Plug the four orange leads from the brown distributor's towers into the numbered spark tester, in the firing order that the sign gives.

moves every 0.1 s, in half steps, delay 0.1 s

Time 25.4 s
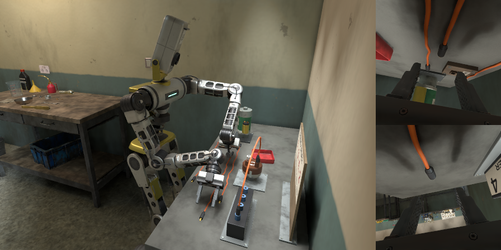C522 R516666445471560425593500464056e464648506 L565666571530568567409500541056e567586589

R496508498500500500471 L502508503500500500471
R492518495 L502518508500498500500
R489530493500502500500 L503530512500496500500
R489538493 L506538513500494500500
R492540495 L503540510
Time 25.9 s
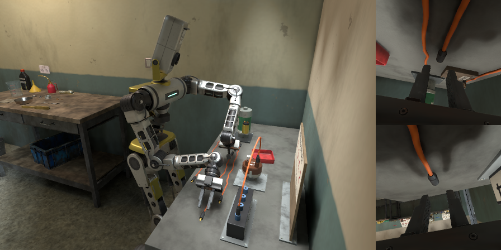C522 R514671444471560426593500463027e462648506 L566671573529568567408500539027e567588590

R496536498 L501536506
R499526498 L499526503
R500516500 L500516500
R500508500 L499508498
L500504500
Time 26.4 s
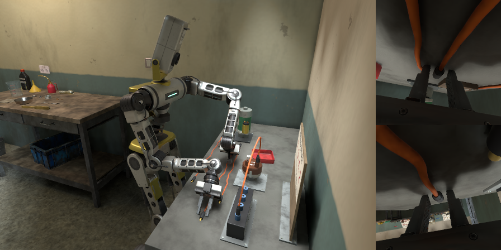C522 R513678444470560426593500463027e461649506 L566678574528568568407500538026e566594589

hold
R500502500500500500473 L500502500498500501473
hold
hold
hold
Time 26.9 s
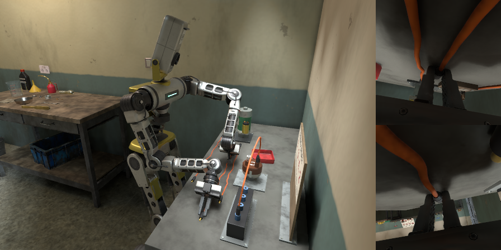C522 R513678444470560426593500463013e460649506 L566678574528568568408500538012e566594589

hold
R502502499502500499500
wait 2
R503494501 L502494499
R503482501501500497500 L502484499498498497500
R500464500500504488500 L500464500494496490500
R498452501499508479500 L498450501488494484500
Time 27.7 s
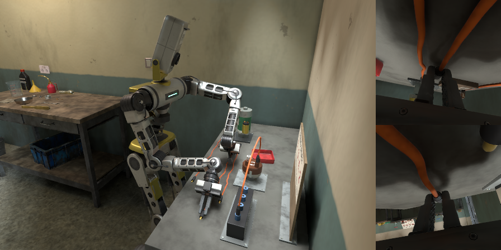C522 R513675444471561426593498462013e461649506 L566676574528569567407502537012e567593590

R501450502498512471500 L501448497482492478500e511456522
R501452502498516466500 L501452497478490476500e509460523
R501460502500516465500 L501460497477490474500e507468524
R504466502500516465500e499500503 L502466496474490473500e506474522
R505470501502516464500e499500494 L504470495474490476500
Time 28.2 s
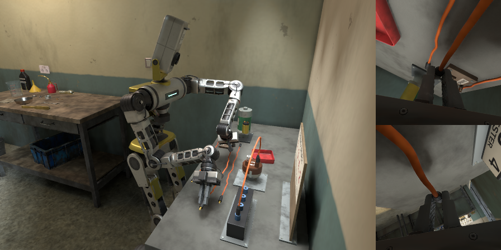C522 R513663444481568429583472452013e460649509 L566663573539573556408528527012e569583596

R507472500502516464500e501502495 L506470494474490476500
R511470498503516466500e506498494 L511470491472490477500
R516470495504516465500e511496495 L513470487471490480500
R518470491504516465500e516494500 L516472483470490481500
R521472488504516465500 L515472479470490481500
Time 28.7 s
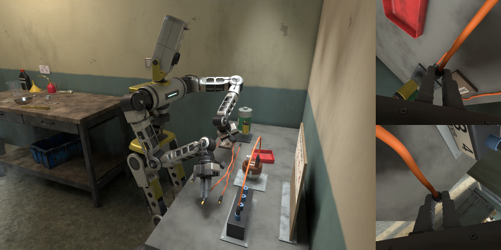C522 R516655444494574433561449439013e461649507 L569655571550576541415552508012e570577602

R523472484505516466500 L518472472468492482500
R523472479507516465500 L520470467467492485500
R522474475509516464500 L519470463467492485500
R524474474509514464500e519488486 L521468457466494486500
R521476473510514466500e517488482 L520468453465494489500
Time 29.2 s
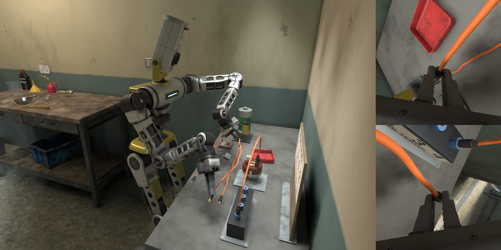C522 R522648439509578438533438428013e468646507 L574647562560577522424563484012e570574608

R521476473511514465500 L521466450464494491500
R525482476514514466500 L523468446464494494500
R529488478515514467500 L526470439463496497500
R536494485516514469500 L525478429462496500500e500498500
R541502494518514468500 L524486420462496500500e501504486
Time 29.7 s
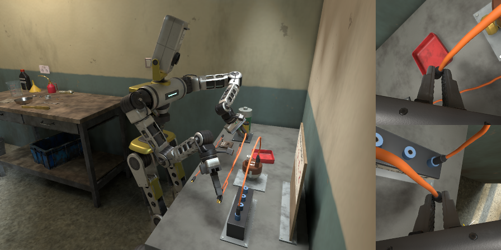C522 R529643432526579445503442418013e474642504 L580639547564577499429558459012e570572611

R548506501521514469500e514488496 L522492409463496501500e501512474
R554508507522512470500e509490488 L518496402464498506500e500518469
R551508507523512472500e506492482 L516498406463498508500e500520472
R546506507526512473500e511490487 L512498416464498510500
R536506506529512475500 L510498431463498513500
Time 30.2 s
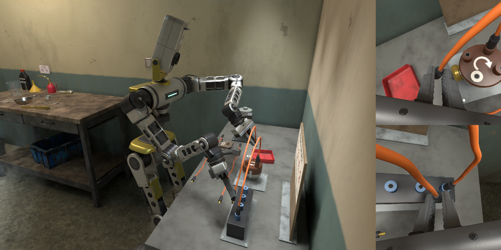C522 R542645433542580457479463410013e478639503 L585637523561575475429537440012e570575604

R531504505529512475500e513488490 L506500445465500516500
R522502505530512480500e504492484 L505500457466500518500
R516500507529510482500e507492489 L501500467469498519500
R509500506524508485500 L496502479477498516500
R505500509518506491500 L495500489486500511500
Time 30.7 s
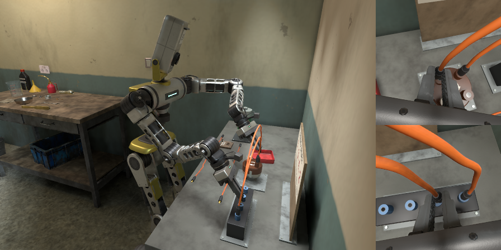C522 R549646434554580474465494407013e481636500 L586637510550573454427506432012e570581605

L497500495492502507500
L497500499
R500500500500500500500
hold
R500502500 L500502500
R500510500 L500510500501498502500
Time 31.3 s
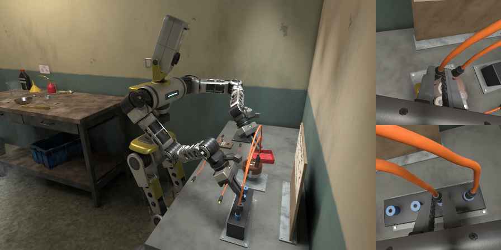C522 R549646435556580478463500407013e483635500 L586637509546573450427500432012e570583607

R500518500 L499520498
R500520500 L499520498503500501500
R500516500 L498516501
R500514500 L500512500500500500500
R500514500 L500514500
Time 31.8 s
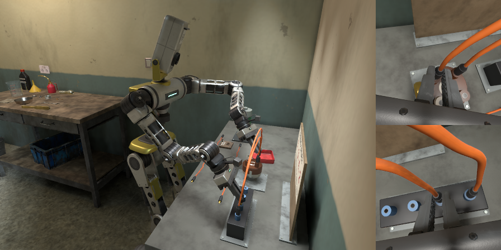C522 R549649435556580478463500407013e481637501 L586641509546574451427500432012e570584606

R500516500 L500516500
R500520500 L500522500
R502520499
R502520499
hold
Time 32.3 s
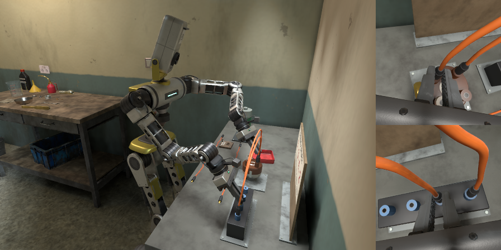C522 R549650435557579477463500407013e481637501 L586642509547573450427500432012e570586606

R502518499
hold
R502516499 L500518500
R500526500503500505500 L500526500505500504500
R500536500505500509500 L498538501507500508500
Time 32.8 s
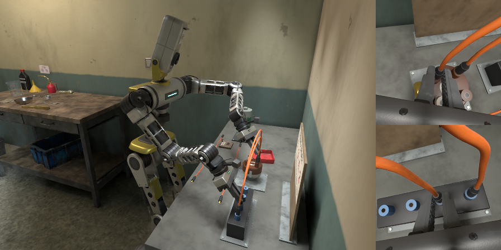C522 R549651435557579477463500407013e480637501 L586642509547573450427500432012e570586606

R498546501506500510500 L498546501508500509500e499504491
R498552501506500513500 L498552504511500510500
R497554502 L498552504
hold
hold
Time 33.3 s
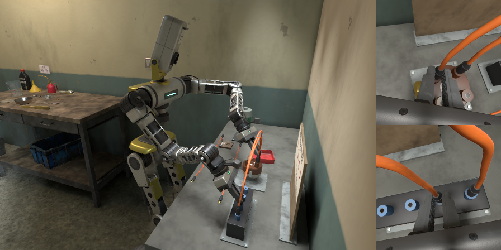C522 R549652435556580476463499407013e480637501 L586643509547574451427501432012e570586605

hold
hold
hold
hold
hold
R497548502 L497546502
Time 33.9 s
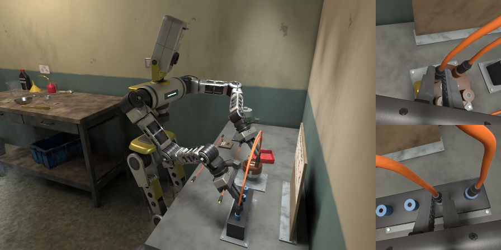C522 R549652435556580476463499407013e480638501 L586644509546574451427501432013e570586605

R497550502 L495548503
hold
L497546502509500511500
hold
hold
hold
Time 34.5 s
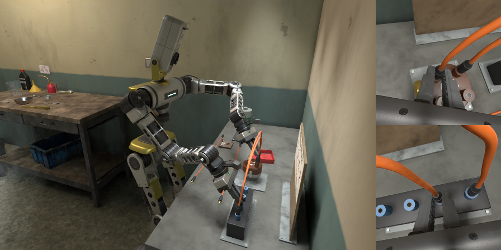C522 R549653435556580476462499407013e480638501 L586645509546574451427500431013e570586605

R498532501507500508500 L497530502506500506500
R500516500505500504500 L498516501504500502500
R500504500504500502500 L500504500501500502500
R500494500501500502500 L499494498500500500500
R500490500500500500500 L499492498
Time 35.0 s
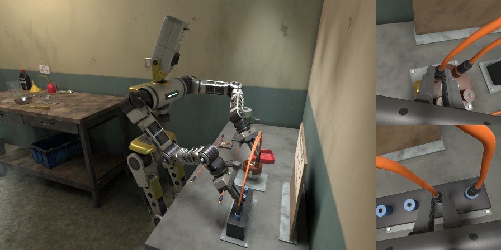C522 R549653435556580478462500407013e480638501 L586645509546574451427500431013e570586605

L499490498
hold
hold
R498498501500500500500 L498498501
hold
hold
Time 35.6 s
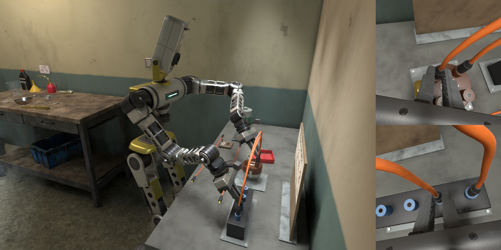C522 R549653435555581478462500407013e480638501 L586645509546574452427501431013e570586605

L498498501500500500500
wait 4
R500498500500500500514 L498498501500500500514
hold
hold
R498506501 L501506502
R498504501 L501504502
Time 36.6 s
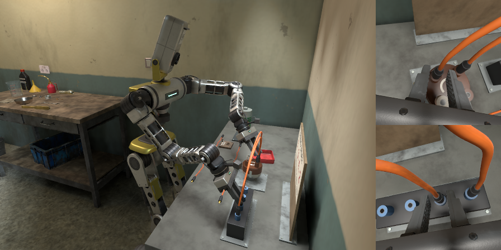C522 R549652435555580478462500407027e480637501 L585644509546574452427501431027e570586605

R497494502499500498500 L498494501
R495486503496498498500 L495486503499502498500
R489478505490494499500 L492480510503504489500
R484476505484490500500 L492476517507504481500
R483476503476488503500 L492476517513506476500
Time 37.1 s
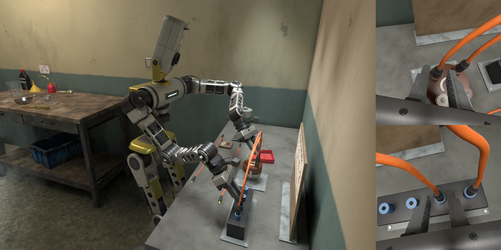C522 R548649436556579476464497407027e480638502 L585642510548573452426503432027e570585606

R487480501468484505500 L492480514519506470500
R492486498464484506500 L496488509522506468500
R495492496465484507500 L501492506525506468500e497480460
R500496496464486510500 L503498505527504472500
R499498494465486512500 L505498504528502473500
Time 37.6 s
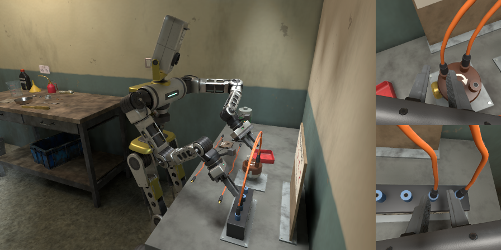C522 R545645436557573462478469408027e473643503 L583637514564566461428534440027e570581601

R496498498467486515500 L502498508532502476500
R492500498466488518500 L500498512533502478500
R490500499466490518500 L501500521535500481500
R487500498469490521500 L502500529536498485500e491480470
R485498502470492523500 L501498539537498487500
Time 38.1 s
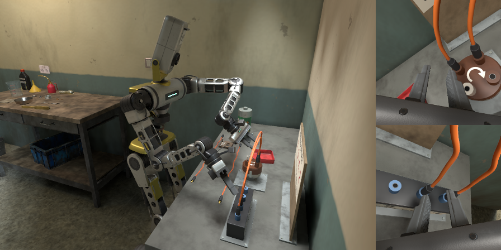C522 R543644435552566446495439421027e466646501 L584637517577560478438565456027e568577590

R483500503471492525500 L501500548539498491500
R484504505473492528500e485506498 L501506560538498493500
R488506507474494530500 L502510569539498495529
R492510514477494531500 L505516577539496499500
R495516519479494531500 L504522580539496502500
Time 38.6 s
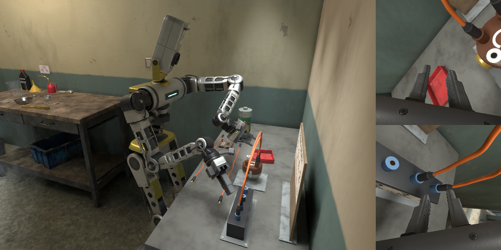C522 R540645436541561432518422440027e461648500 L584637531582557500444581482029e567573589

R498520524480494533500 L503526582539496507500e504498518
R503522531481496535500 L501530583540496508500e504500518
R507522538484496535500 L501530583538494509500e505504520
R509522541487496536529 L500534582536494513500e505506520
R506524545488496538500 L500532582536496518500
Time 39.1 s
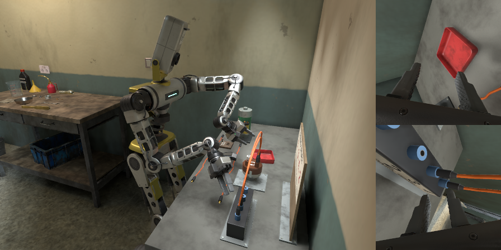C522 R539650444526558423545422456027e461648501 L585644553579557523440579509056e569573594

R502524550491496538500 L500532582535496519500
R500524554493496539500 L499534583532496522500
R500524554496498540500 L499532583531496523500
R497524553499498540500 L499532580530496526500
R494524553501496539500 L498532578527496528500
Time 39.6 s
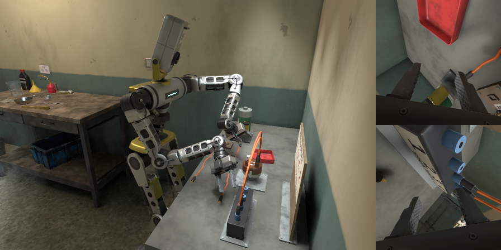C522 R540656457507558419572440464056e467645505 L585653575567560544426560529056e570575603

R494524548502496538500 L499532571525496529500
R495524543505498539500 L498532562524498532500e501518544
R497524537507498538500 L499530552521498534500
R495522531509496539500 L498528543518498534500
R496516521511496538500 L495524531515498536500e497522523
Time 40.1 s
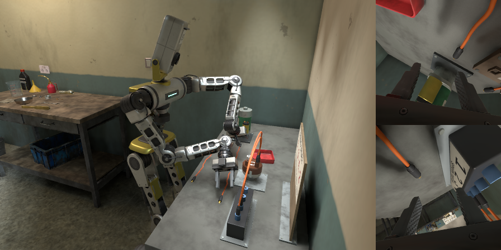C522 R539663469488559420589471465056e474643510 L584662593547565560412528538056e570579613

R498514515511496533500 L495520522512498535500e497526523
R498510508508498525500 L497514514508500525500
R498506504506500517500 L498508504505500516500
R498504501504500507500
L499500498499500503500
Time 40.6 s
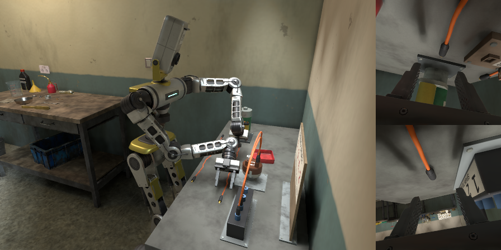C522 R538666473473560424594499466056e481639511 L583666599529568567408501538056e570583617

R500500500
hold
R499502498500500500471 L501502502502500499471
R496508493 L501508506502498499500
R493518488 L501518509
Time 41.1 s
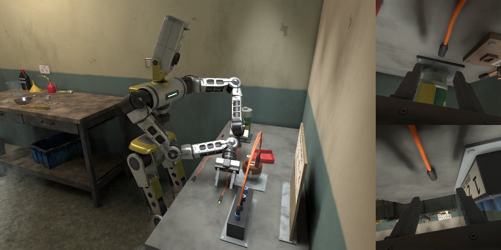C522 R538666473473561425594500467054e481639511 L583666599528568567408500538035e570583617

R490530483500502500500 L503530512500496500500
R487540482 L503538512500494500500e497532502
R491540489 L502540508e495536508
R497534495 L500536504
R499526498 L501526502
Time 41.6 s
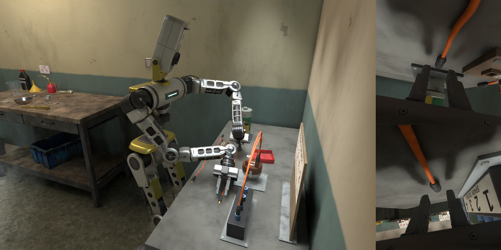C522 R535674469473560425594500466027e478640510 L584674601525568569406500535027e569589617

R500516500 L500514500
hold
L500502500
R500502500500500500473 L500502500500500500473
hold
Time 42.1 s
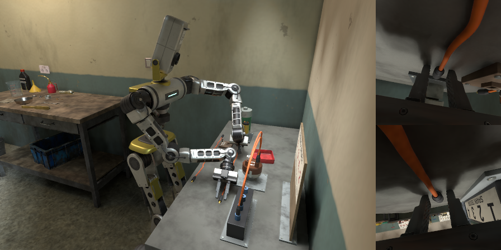C522 R535678469473560425594500466027e478641510 L584678601526568569406500535027e569592617

hold
hold
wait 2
R502492499 L500492500
R502478499501502497500 L500478500496498498500
R500458496500502488500 L498454497490496492500
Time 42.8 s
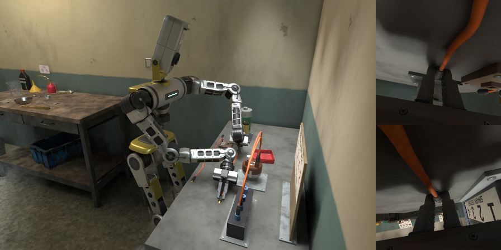C522 R535677469473560425594500466013e478641510 L584678601526568569406500535012e569591617

R498444492498504478500 L495436491485496483500
R495442484500506469500 L491428485480494479500
R494448478503508466500 L485430476477492477500
R493456469502510464500 L482434466472490477500e496466524
R491464461503510463500 L478438457471490475500
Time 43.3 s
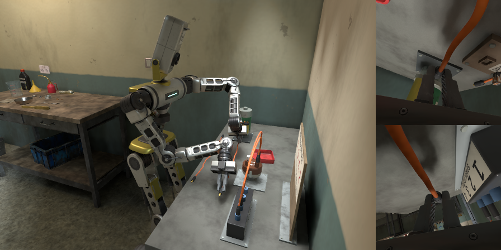C522 R535664466483566427590480462013e473643508 L582662598533573559406519529012e568583626

R489468451506510464500 L474440450470488478500
R487472447509510464500 L472442442471488480500
R486472446509512464500 L472442438470490481500
R486472446509512464500 L469442437470490481500
R486470446510514466500 L469442437468490482500e504466467
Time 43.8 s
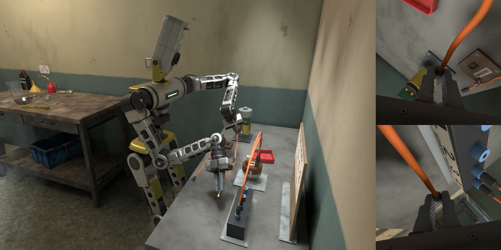C522 R532655453500573432575455451013e468646504 L575645584544580541411544511012e568576626

R487468447513514467500 L469444434466490483500e503454463
R485468448514514468500 L471448433466490486500e500456462
R482470448514514468500 L471456433466492486500e499456461
R482478450514516468500 L471470433464492487500e499470456
R481488453516516469500 L473482432463492490500e501488460
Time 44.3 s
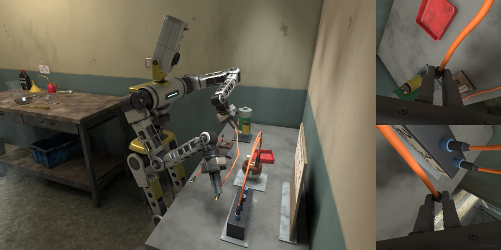C522 R527647439515579440551442437013e467646500 L567631566554582521419557487012e569566617

R483496457517516471500 L477494435463494492500
R484500463517516471500 L478502436464494494500
R492502479517518471500 L479506435463494497500
R501500495520518471500 L482508429462496500500
R519498516521516473500 L490512422462496502500
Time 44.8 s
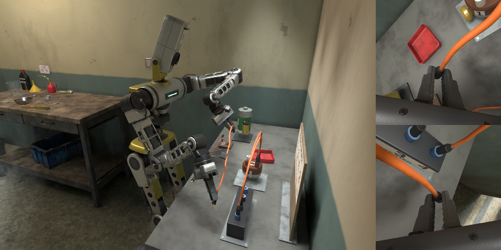C522 R523646429529581450523443421013e467645499 L560629549559580497425554463012e570567606

R537496534521516473500 L498514412461496505500e501524471
R554496551522518475500 L508516402460498508500e500534472
R567494560525518476500e531492528 L517518394461500509500e501544478
R579496557525516476500e521498504 L529520398463500513500e500544488
R582498546526514477500e517494490 L539516406465500516500e501538497
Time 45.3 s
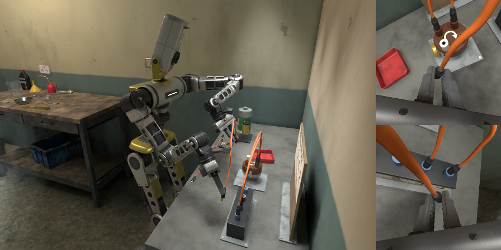C522 R534645439542582461496458409013e475642506 L561633524556578471424533444012e570575599

R572500534529514478500e514486484 L539512422466500518500e501532509
R558502523530516480500e510488482 L534512440469500519500e502532515
R543504513531516481500e513490490 L527510460475500517500e500524516
R531502509529514482500e511492491 L520506476484500512500
R518502506522510487500e502496492 L512504488491500505500
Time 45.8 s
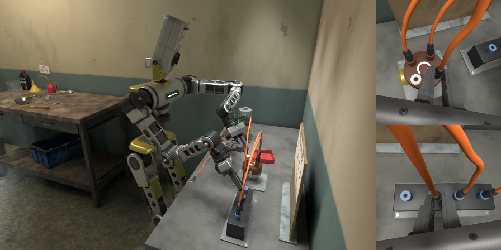C522 R552645447553581475477486404013e479639503 L570637505544574449422504438012e570584600

R508500502515508491500e498498492 L506502494
R503500501
hold
hold
hold
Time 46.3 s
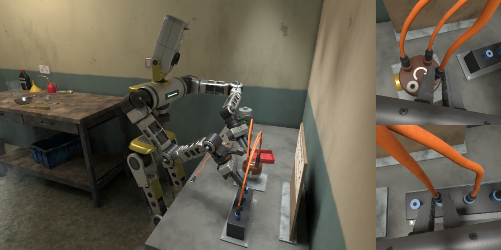C522 R555645448558579482471500404013e479639502 L571637503542573447422500438012e570585600

hold
R498510501503500501500 L497508499500502500500
R498520501 L496516498
R500522500 L499518498
R499516498 L500514500499500498500
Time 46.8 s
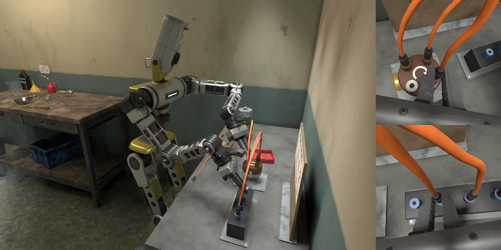C522 R554648448558580483471501404013e478639502 L571639503542573446421500439012e570586600

R499512498 L500514500
R500514500 L500514500
R500516500 L500516500
R500520500 L500520500
R500520500 L500520500
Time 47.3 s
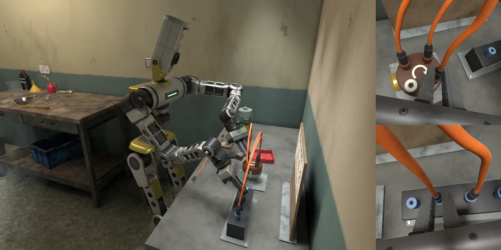C522 R554650448558579482471500404013e477640503 L571642503543572445421500439012e569588600

L500518500502500503500
hold
hold
R500526500502500508500 L500524500505500504500
R498536501503500510500 L498536501507500508500
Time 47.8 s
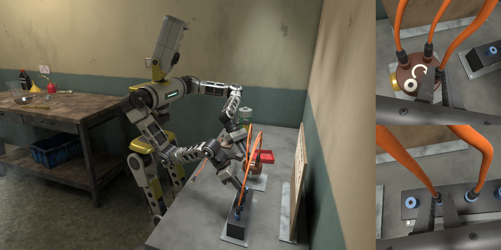C522 R554651448559579482471500404013e477640503 L571643503543572445421500439012e569589600

R497546502505498511500 L497544502510500508500
R497552502506498513500 L497550502511500510500
R497552502 L498550504
L498550504
hold
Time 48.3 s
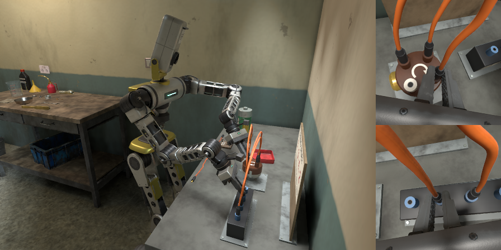C522 R554652448558579482471499404013e477640502 L571644503542572446421500439012e569590600

R496550500
hold
hold
hold
hold
hold
